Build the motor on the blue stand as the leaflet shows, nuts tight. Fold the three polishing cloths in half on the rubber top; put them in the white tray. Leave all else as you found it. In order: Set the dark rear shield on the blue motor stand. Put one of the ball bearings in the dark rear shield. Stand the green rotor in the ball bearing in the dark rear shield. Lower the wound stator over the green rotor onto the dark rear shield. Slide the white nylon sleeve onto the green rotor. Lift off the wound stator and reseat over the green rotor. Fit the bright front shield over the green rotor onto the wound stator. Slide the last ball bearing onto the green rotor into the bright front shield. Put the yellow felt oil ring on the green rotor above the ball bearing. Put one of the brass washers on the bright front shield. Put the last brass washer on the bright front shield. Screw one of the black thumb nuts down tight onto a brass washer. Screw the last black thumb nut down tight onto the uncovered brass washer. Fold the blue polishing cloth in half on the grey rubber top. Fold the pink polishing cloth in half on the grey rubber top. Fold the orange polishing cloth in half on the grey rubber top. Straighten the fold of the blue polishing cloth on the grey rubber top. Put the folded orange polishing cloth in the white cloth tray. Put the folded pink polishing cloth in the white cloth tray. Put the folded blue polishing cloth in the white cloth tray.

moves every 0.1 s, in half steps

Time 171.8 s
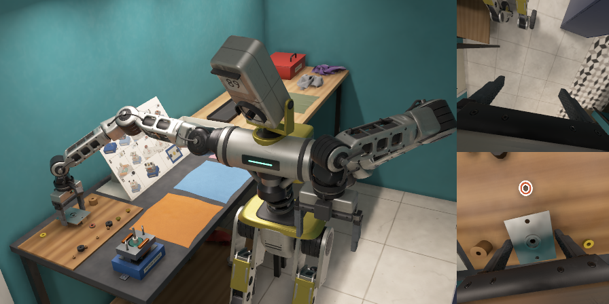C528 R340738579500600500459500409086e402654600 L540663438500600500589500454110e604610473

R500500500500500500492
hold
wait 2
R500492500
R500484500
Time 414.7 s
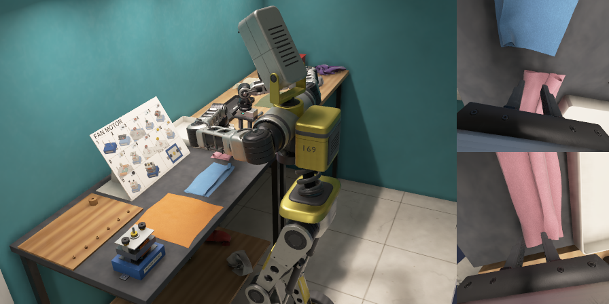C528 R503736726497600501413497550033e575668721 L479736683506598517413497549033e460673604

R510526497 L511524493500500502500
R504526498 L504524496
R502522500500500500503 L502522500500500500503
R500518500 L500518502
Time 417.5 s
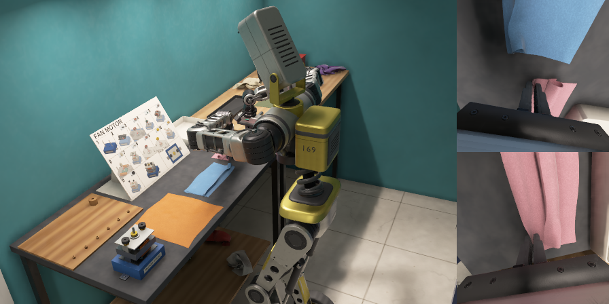C528 R507743724497600502413496549005e578669720 L483742681505598518413496549006e460676603

hold
R502500500 L504502496
R502498500 L504500496
R502496500 L504498498
R500494500 L502496498498500500490
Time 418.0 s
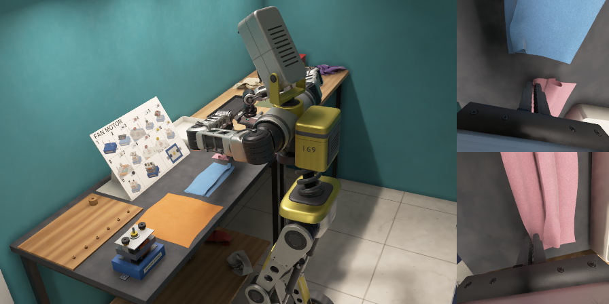C528 R507742724497600502413496549004e579669720 L484742681505598517413496549006e460676603

R500490500 L502494498
R500488500 L504494498
R498486502500500502495 L502490500
R496484502 L498484502
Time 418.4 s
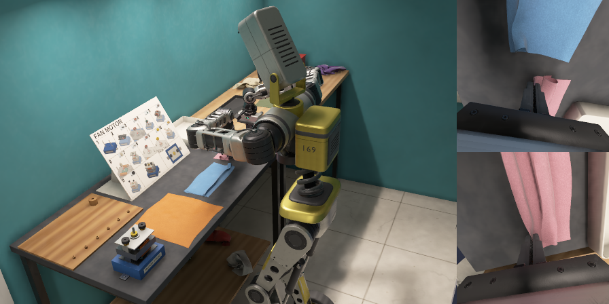C528 R507740724497600502413496549002e579668720 L484739681505598517413496549003e460675603

R496476502 L496476504502500500500
R494468503502500502500 L494468503502500502500
R494460505 L492462503
R494458503502500502500 L490458505502500504500
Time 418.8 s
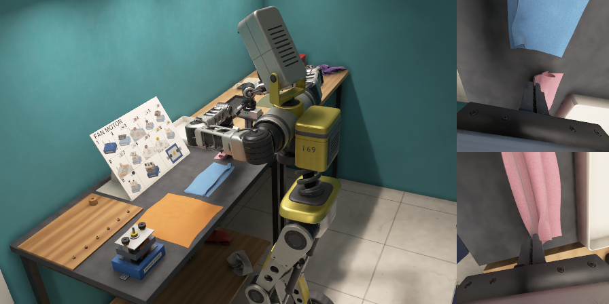C528 R506734724495600503413495549002e580667720 L483734682504598518413495549003e459671603

R492458503502500502500 L490458505
R492458505502500504500 L490458505502500504500
R489458507502500504500 L487460507502500504500
R487460507502500504500 L487460509504500504500
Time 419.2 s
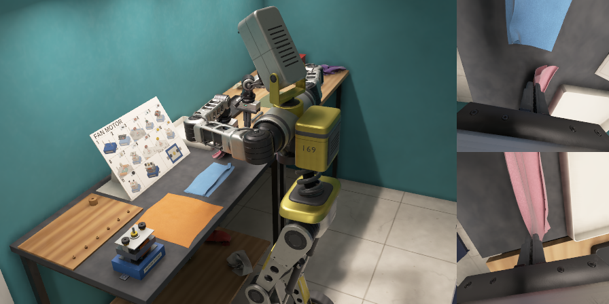C528 R504724726493600504413492549002e580665720 L480724683501598519413492549003e458666603

R485460509504500504500 L485460509503500506500
R483460509505500506500 L481460510503500506500
R479462510505500508500 L481462510503500506500
R479464512503500508500 L479464512503500508500
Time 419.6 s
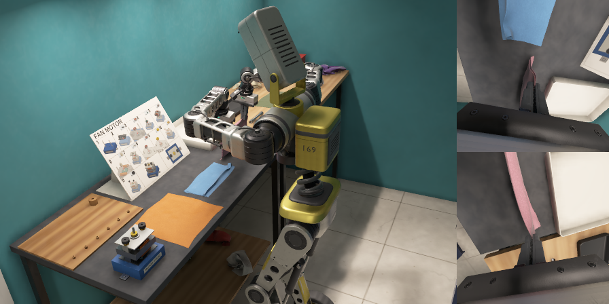C528 R500715728488599507414486549002e579664720 L476715685497598522414487549003e458662604

R481468512503500506500 L481468512505500508500e502474502
R483472509503500506500 L483474511503500506500
R485478507503500506500 L485480507504500504500
R489484507504500504500 L490482505504500504500
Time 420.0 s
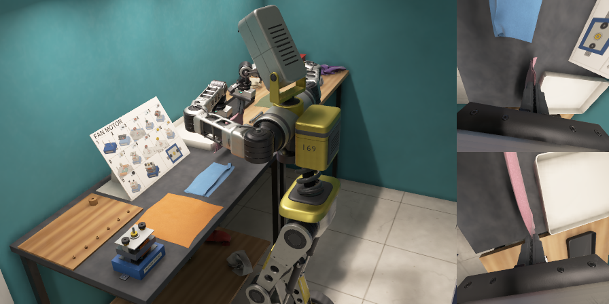C528 R497709730483598509415481548002e578663721 L473709687493597524415481548003e459658604

R494488505 L494486503
R496492502500500502500 L496492502500500502500
L498498502
hold
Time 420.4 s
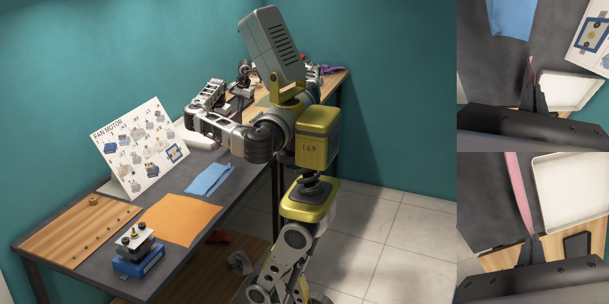C528 R496707730482598510415479548002e577663721 L471707688491596525415480548003e459656604

hold
hold
hold
hold
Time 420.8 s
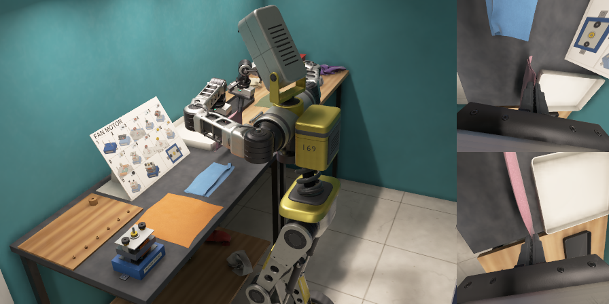C528 R496707730482598510415479548002e577663721 L472707688491596525415479548003e459656604

hold
R498506502502500502500 L496506502502500502500
R496514502504500504500 L496514502502500504500
R498524500504500504500 L500524500503500506500
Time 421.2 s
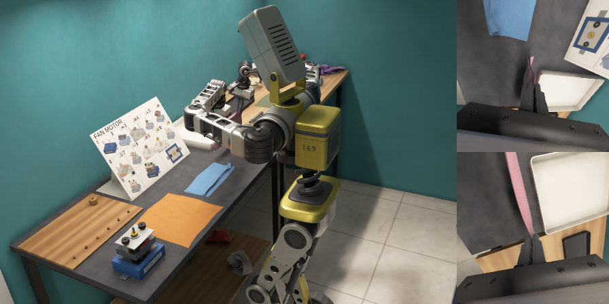C528 R495709731481597511415478548002e578663721 L471709688490596526415478548003e459657604

R504528498503500506500 L506528497503500506500
R513528493503500508500 L511530493503500506500
R519528488503500506500 L519528490503500506500
R523528488503500506500 L523526488503500506500
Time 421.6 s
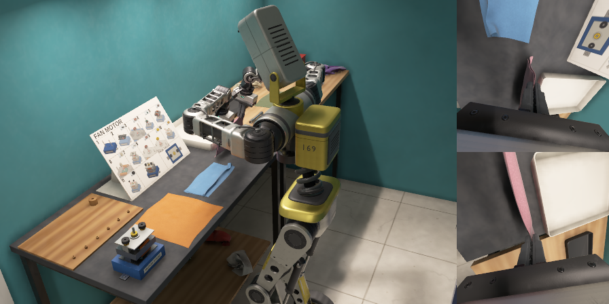C528 R498715729476596514416472547002e583663719 L473715687485595528416473547003e458660603

R523526488503500506500 L523526488503500506500
R523526488503500506500 L521526488503500506500
R523526488502500506500 L521526486503500506500e498500500
R523526488502500506500 L523526486503500506500
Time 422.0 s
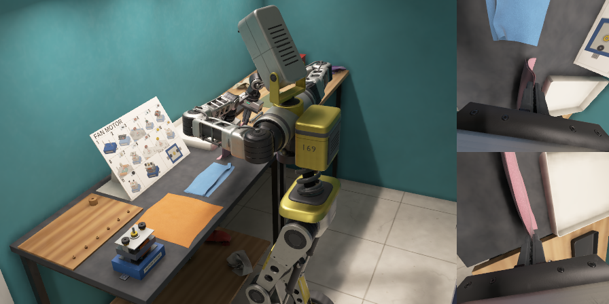C528 R503721727472595516418467547002e590662717 L478721684481593531418467547003e457661603

R523526488503500506500 L523526488503500506500
R521526488503500506500 L523526488502500504500
R521526486503500506500 L523528488504500504500
R523526486504500504500 L523528488503500506500
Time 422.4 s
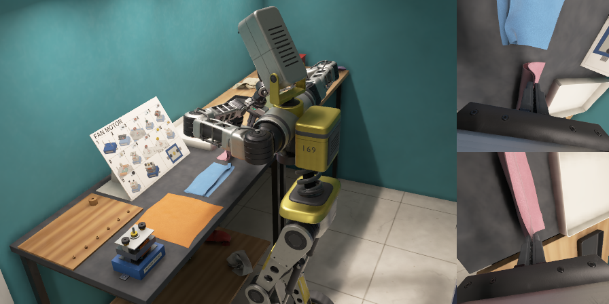C528 R507726724467593518419462546002e596660714 L483726681477591533419463546003e458663603

R523526488504500504500 L523526486503500506500
R523526488503500506500 L523526486503500506500
R523526488503500506500 L521526488503500506500
R523526486503500506500 L521526488503500506500
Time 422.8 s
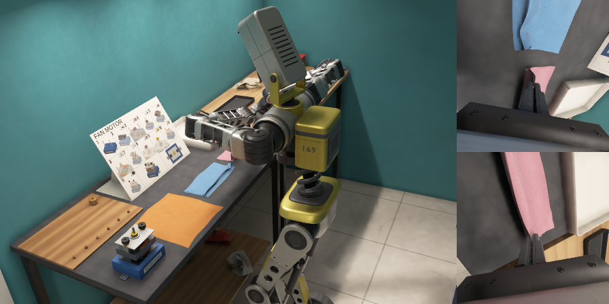C528 R512732721463591521421458545002e601658712 L488732678473589536421458544003e459666604

R523528488503500506500 L523526488502500506500
R523526488503500506500 L525526488503500506500
R523524486503500506500e517498489 L525524486503500506500
R523518486 L521518486503500506500
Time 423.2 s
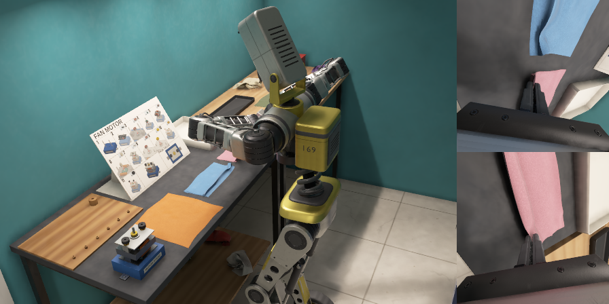C528 R517737718460589523423454544002e604656709 L493737676469587538423454544003e462668606

R521512490502500504500 L521514488e510520505
R519510491502500504500 L517510489500500502500e508524503
R515506491 L513506491502500502500e504518500
R511504493 L510504495502500502500e504514500
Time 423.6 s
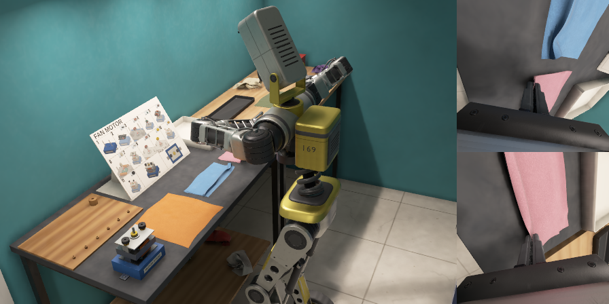C528 R521740716457587524424451543002e607655707 L497740673466586539424451543003e463672607

R506502497 L506502497e504506502
hold
R500500500502500502500
hold
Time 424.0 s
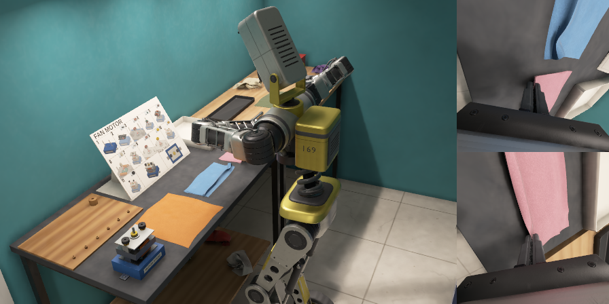C528 R522740715457587525425450543002e608655707 L498740673466585539424450543003e464673607

R500500500500500500500
L500502500
hold
hold
hold
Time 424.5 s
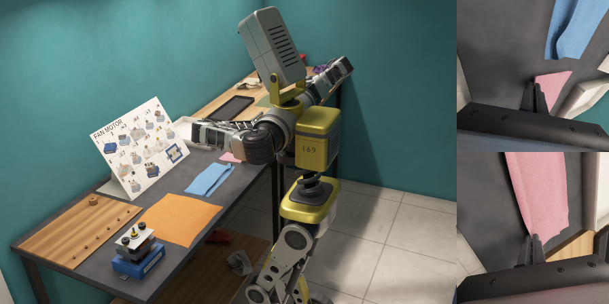C528 R522740715457587525425450543002e608655707 L498740673466585539424450543003e464673607

R502498498498500498511 L504498498498500498511
R506496497498500496520 L506494497498500496519
R508492497497500494500 L508492495497500494500
R508490495495500492500 L508490495495500492500
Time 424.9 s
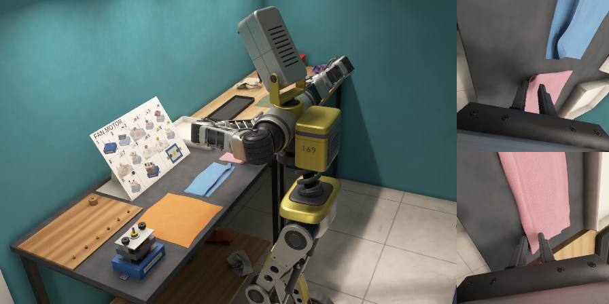C528 R523739715459588523423453543022e608654706 L499739672469587538423453543022e463673607

R510486497493500487500 L508488495493500489500
R510484495491500485500 L508484497493500485500
R508484495491500483500 L508482497491500483500
R504484498491500483500 L506484497489500483500
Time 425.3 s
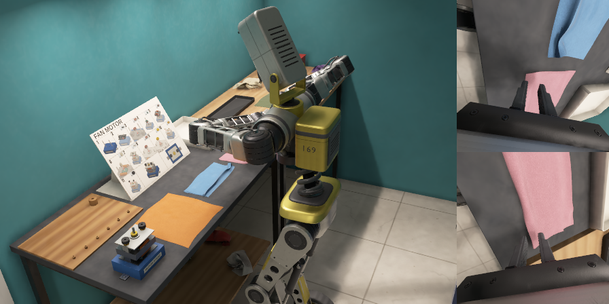C528 R526736713469593518419464546022e608654706 L501736671478592533419464546022e461672605

R492488505489500483500 L492488503489500483500
R479494512489500483497 L479494512491500481500
R471498516491500481500 L473498516491500481500
R468498517491500481500 L470498518489500483497
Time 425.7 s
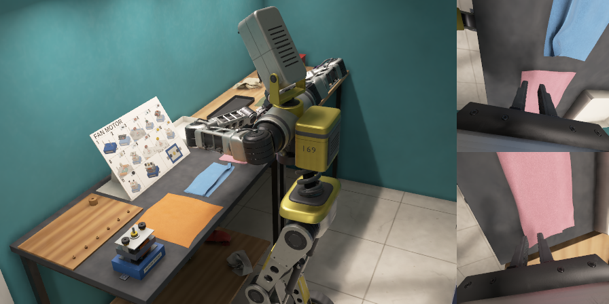C528 R523734715480597511415477548019e601658712 L499734672489596527415477548022e459673602

R468496517489500483500 L468496517489500483500
R468498517489500483500 L468498517491500483500
R468500517491500483500 L470498518491500485500
R473502516493500485500 L473502516493500485500
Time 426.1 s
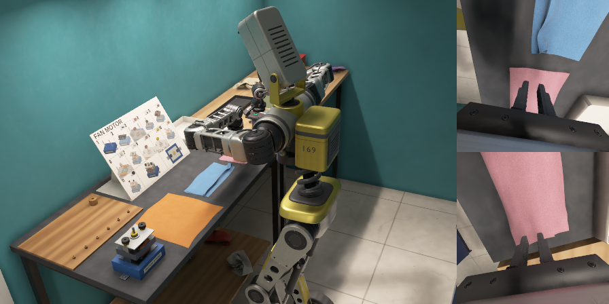C528 R515734719495600503413494549019e589664717 L491734677503598518413493549019e458675602

R481514510495500490500 L481514510495500490500
R488526505497500494500 L487524507497500494500
R496530504 L494528503
R500528502 L498526502
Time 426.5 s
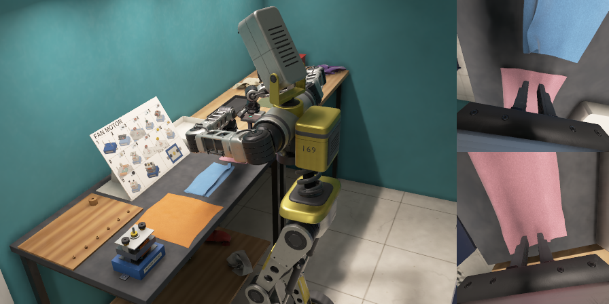C528 R512738721500600500413500549019e582668719 L488738679509598515413500549019e460678602

R500524500 L500522500500500500500
R500518500 L500518500
R500512500 L500512500
R500508500 L500508500
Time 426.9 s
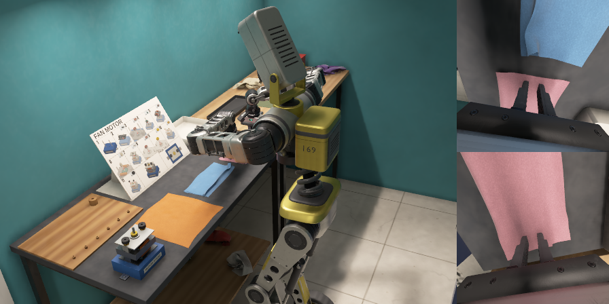C528 R512742721500600500413500549019e582669719 L488742679509598515413500549019e460680602

R500504500500500500497
R500502500500500500509
hold
hold
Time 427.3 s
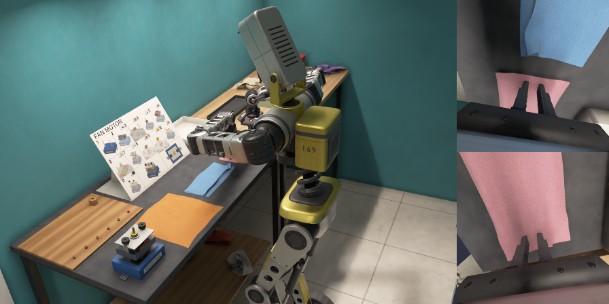C528 R512743721500600500413500549018e582669719 L488742679509598515413500549019e460680602

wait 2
R506502497 L506502497
R510502495 L510502495e498494500
R515502493 L513502493
R515502493 L515502493
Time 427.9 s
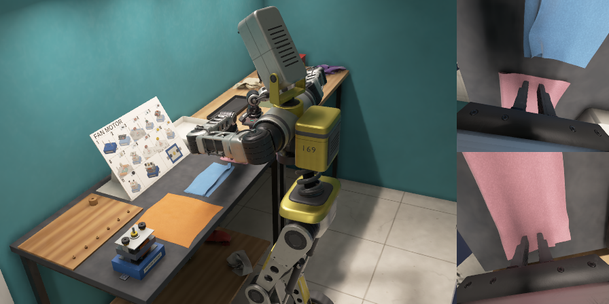C528 R514743720500600500413500549018e583668719 L489742678508598515413500549019e460679602

R514502495 L515502493
R514502495 L513502493
R515502493 L513502493
R513502493 L513502493
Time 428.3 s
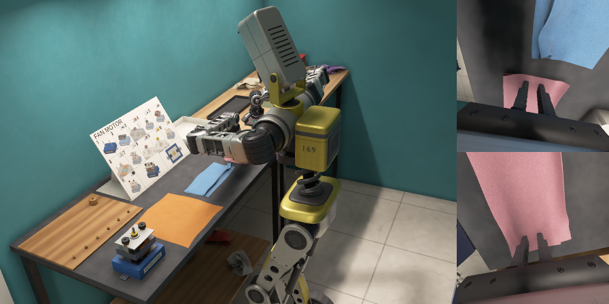C528 R517743719500600500413500549018e586667718 L492742676508598515413500549019e460679602

R512502495 L512502495
R514502495 L512502495
R514502495 L515502493
R513502493 L513502493
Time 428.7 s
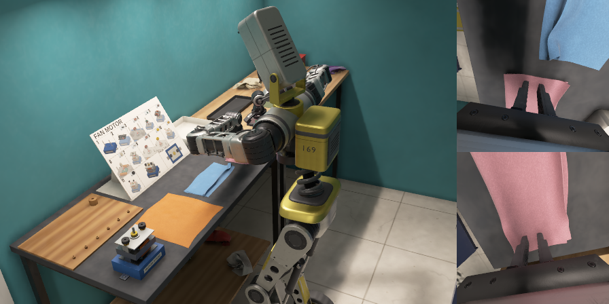C528 R519743718500600500413500549018e588666718 L495742675508598515413500549019e460680602

R508502497
hold
hold
R500490500 L500490500
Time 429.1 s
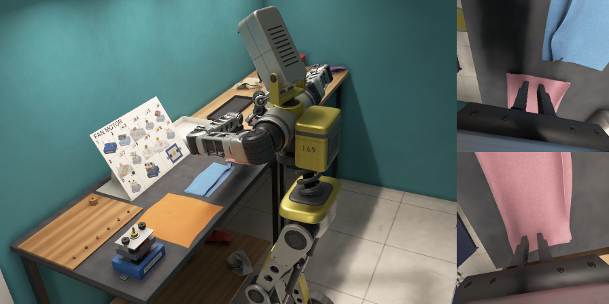C528 R520743717500600500413500549018e589665717 L496742675508598515413500549019e460680602

R500474500 L500474500
R498456498 L500456498
R497446492500500500503 L497448492
R484450469498500502500 L487452467498500502500
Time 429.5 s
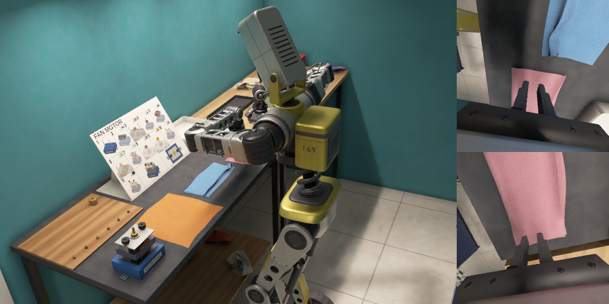C528 R520734716500600500413500549021e591663717 L496734674508598515413500549019e458676601

R473462440496500502500 L475462440494500503504
R466480421496500502500 L466480421492500503500e452476448
R463494413496500502504 L465494413492500503507e453484440
R463500411496500504500 L463502409492500505500
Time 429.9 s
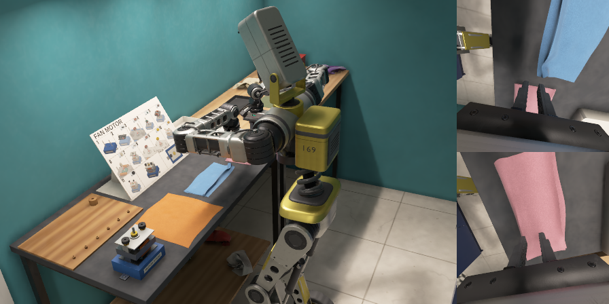C528 R514729703498600498413500549025e584666719 L490729661506599511413500549019e448672591

R463502411496500504500 L463502407492500505509
R463502411494500503500e433522511 L463502409492500503500
R461500411494500502505 L463502409490500503503
R461498411496500504500 L463502409490500505500
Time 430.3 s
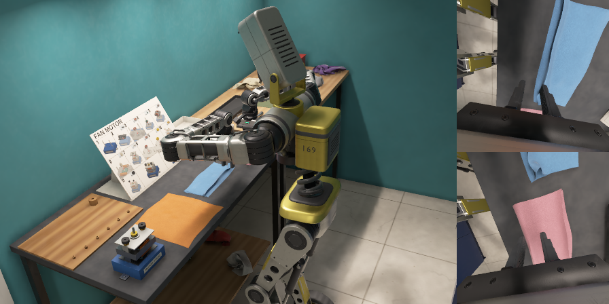C528 R505729681496600494413500549030e569671721 L481729638502600505413500549031e440671575

R463500409496500504500 L463502409492500505500
R463502409494500503500 L463502409492500505500e480482422
R463502411494500502505 L463502409492500505505
R463500411496500504500 L463500411490500503500
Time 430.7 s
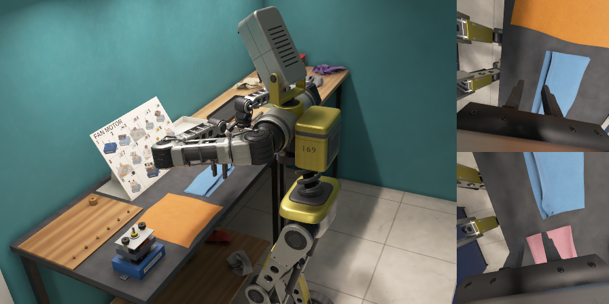C528 R497729661494599490413500549035e550679719 L473729618498600499413499549036e436668558

R461500411496500504503 L463500409490500503500
R463500411494500503500 L463500409492500505500
R463500411494500503500 L463500409492500505505
R463500411496500504500 L465500411492500505500
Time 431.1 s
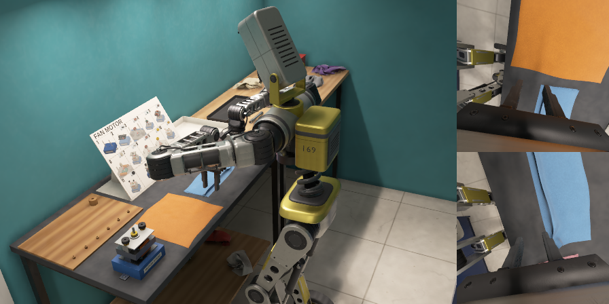C528 R490729644492599487413499550038e530685711 L466729601495600494413499549041e436666538

R463500411496500504505 L465500411492500505500
R463498411496500504500 L463500409492500505500
R463498411494498503500 L463500409492500503505
R461500411494498503500 L463500411492500503500e545486413
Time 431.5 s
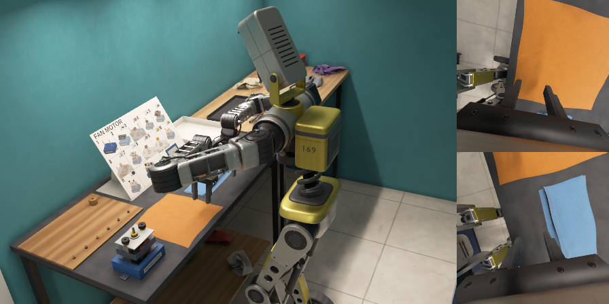C528 R480729622490598483413499549043e513688697 L457729579492599488413499549046e443664516

R463500413496500504504 L463502411492500505500
R465500415496500504500 L467500415492500505500
R466500419496500504500 L468500419492500505504
R470504427496500504500 L470504425492500505500
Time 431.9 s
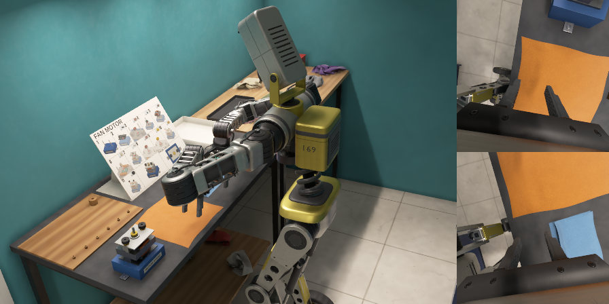C528 R473729603488597481413499549047e502689681 L449729560488598482413498550050e455662499

R475508436496500504503 L475510434494500503500
R482520446496500502500 L482520446496500502500
R489530457 L489530457
R494536469 L494536469
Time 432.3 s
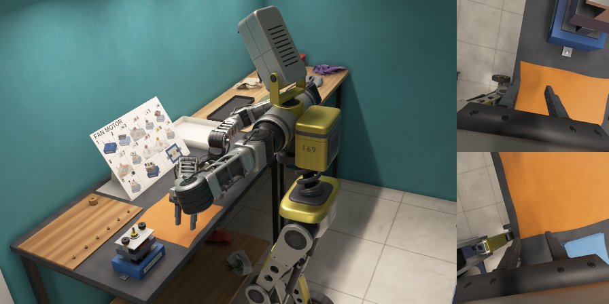C528 R468734591487597479413499549050e498691671 L445733548487597479413499550050e465663490

R498534480 L500534480
R501530488 L501530486
R501522490 L501524490
R501516492 L500516494
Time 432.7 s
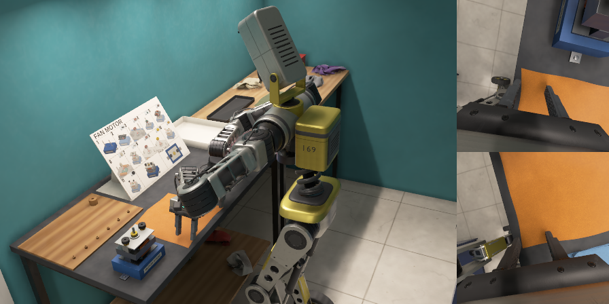C528 R468740588486597478413499549050e499694668 L445740544486597479413499550050e467663489

R500510494 L500508496
L500504498
hold
hold
hold
